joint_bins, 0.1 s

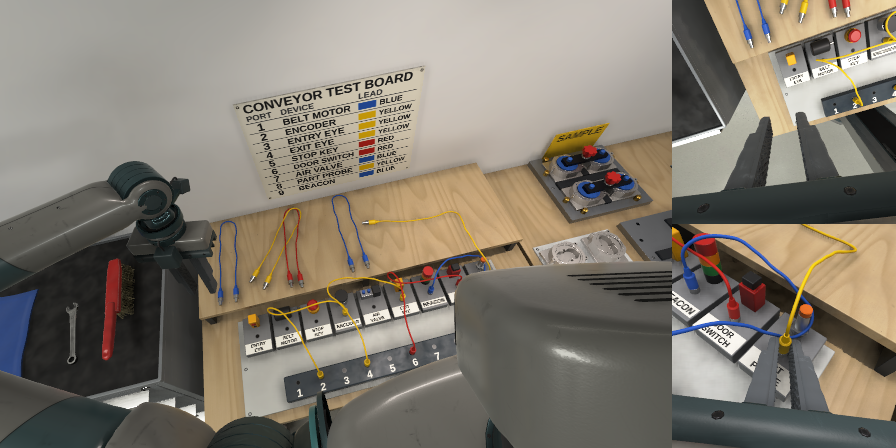R joints 20 76 -86 121 -46 -28 102, 401 -333 917, 66 39 -65, 51 -86 0, 13. L joints 117 65 -121 126 102 -85 47, 428 360 1210, -16 3 -99, -17 -99 0, 30. Torso joints 935. Base. Camera 78 122 1861, 54 -7 -84, -23 -97 -6

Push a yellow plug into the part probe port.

128 128 128 128 128 128 128 56 128 128 128 128 128 128 128 59 128 128 128 128
